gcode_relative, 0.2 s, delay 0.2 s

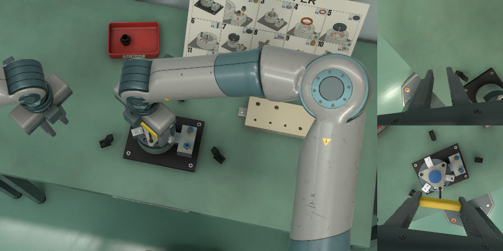R 478 85 209, 0 0 -100, -58 -82 0, 79. L 474 306 159, 0 0 -100, 83 -56 0, 29. Base. Camera 119 -40 1328, 32 3 -95, 13 -99 1

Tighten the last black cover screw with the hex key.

T1 G91 G1 X0.1 Y0.2 Z2.6 A0.1 B-0.1 C20.3 S69.0
T2 G91 G1 X0.0 Y0.3 Z-0.1
